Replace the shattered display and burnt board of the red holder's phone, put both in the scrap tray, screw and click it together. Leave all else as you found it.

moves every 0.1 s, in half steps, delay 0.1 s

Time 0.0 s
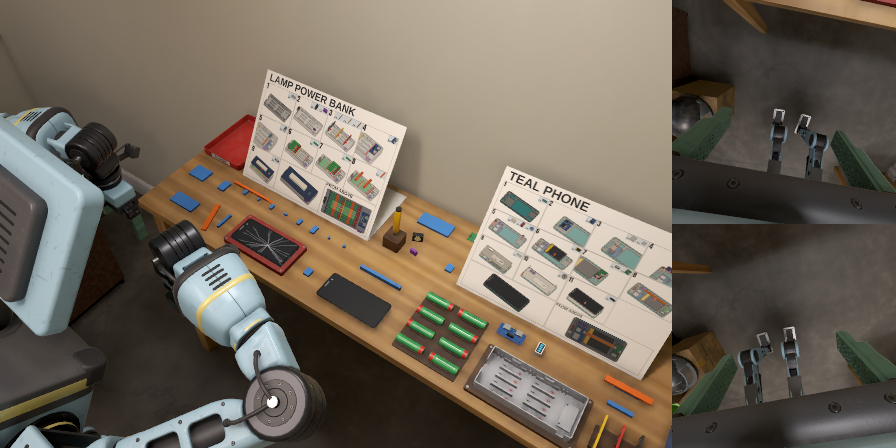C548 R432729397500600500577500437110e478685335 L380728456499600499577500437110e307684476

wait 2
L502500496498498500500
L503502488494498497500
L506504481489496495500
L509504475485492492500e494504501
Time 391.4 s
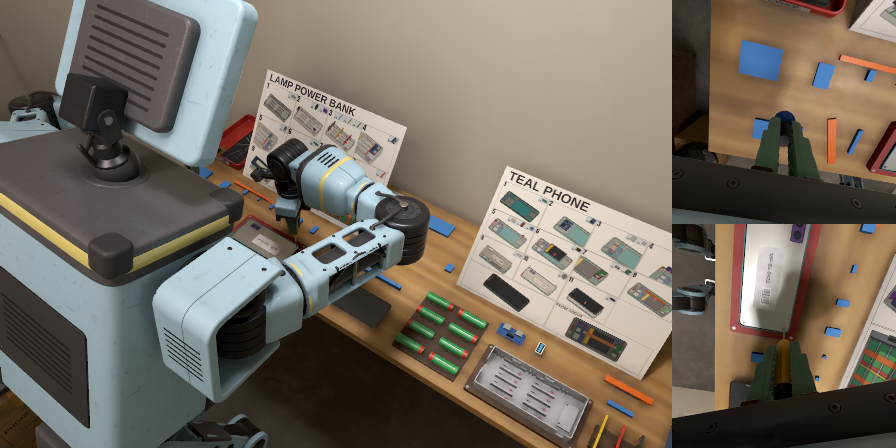C548 R471750471500600500527500596013e524686415 L400752524500600499581500441010e325696511

R502506498498540498500
R502506496498538498500
R502506496498538498500e500500500
R504506497498542500500
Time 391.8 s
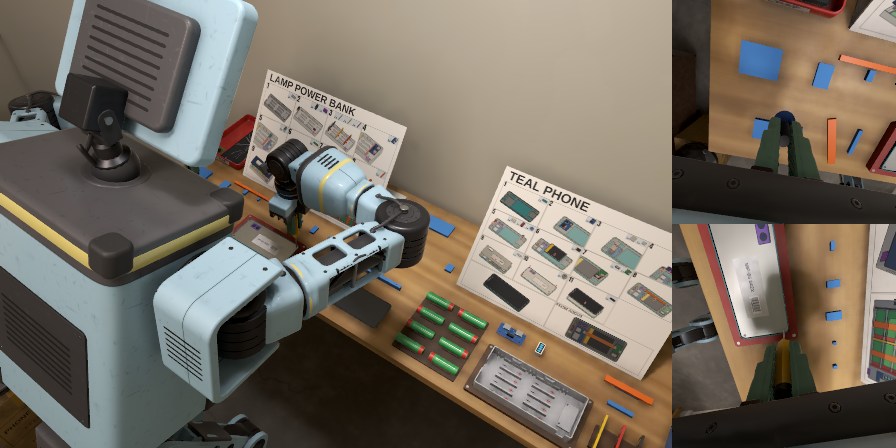C548 R470749471500600500554499584013e524688415 L400752524500600499581500441010e325696511

R502506496498566500500
R502506498496588499500
R500500500500476500500
hold
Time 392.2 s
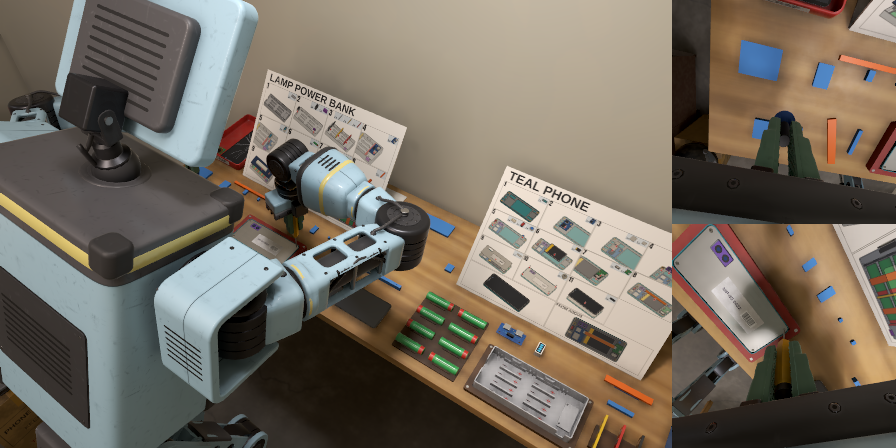C548 R470749471500600500578500563013e524689415 L400752524500600499581500441010e325696511

hold
hold
hold
R502498498498500500500
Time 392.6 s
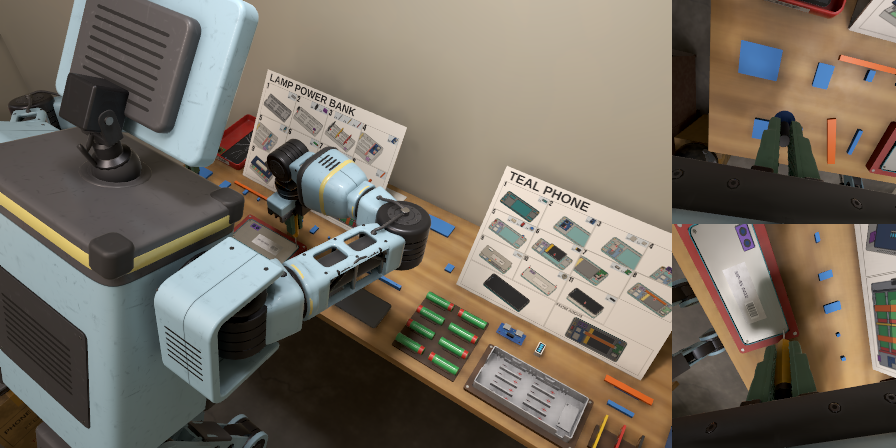C548 R470749471500600501566500575013e524689415 L400752524500600499581500441010e325696511

R501490496498500498500
R505476493e504478502
R511460493
R535450494498506500500
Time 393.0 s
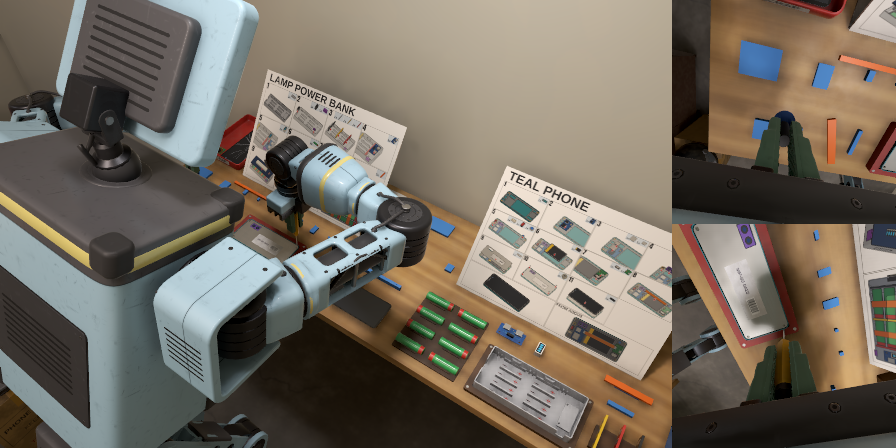C548 R472745470501600500566499575013e525685414 L400752524500600499581500441010e325696511

R563448496498512500500
R593464498500520500500
R613486500500524500500
R623496499500526500500
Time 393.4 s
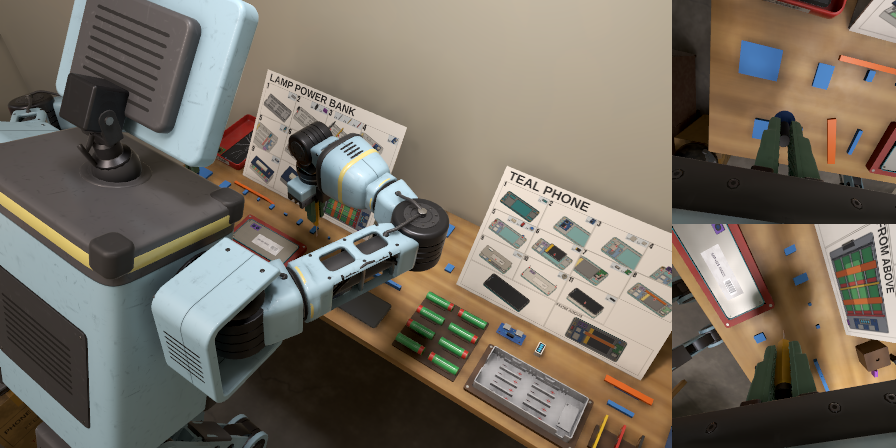C548 R490737470501600499575500566013e532681405 L400752524500600499581500441010e325696511

R621498499500526500500e526490451
R619498501500528498500e519488458
R619498503500526498500e514492466
R612502510500522498500
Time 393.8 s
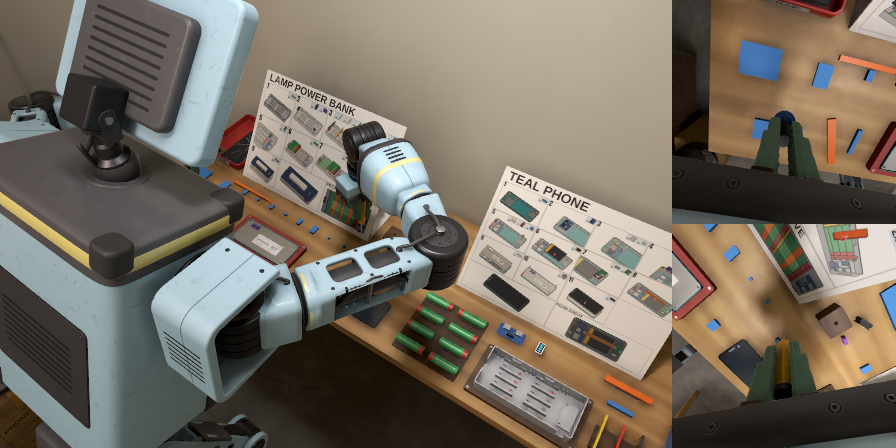C548 R516736470501600499587500550013e536679396 L400752525500600499581500441010e325696511

R598508518500520498500
R569512529
R538514531
R513510522
